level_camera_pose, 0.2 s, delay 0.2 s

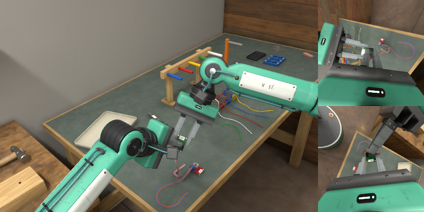R 30 513 624, -44 85 -27, -90 -41 17, 29. L 11 513 592, 56 62 56, -44 79 -43, 11. Camera 698, -4 54 84, 100 7 0
R507628406456585473410459517029 L503628398556562556456579457011

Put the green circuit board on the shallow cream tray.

R508628406456586473410459517056 L503628398555562556456579457000
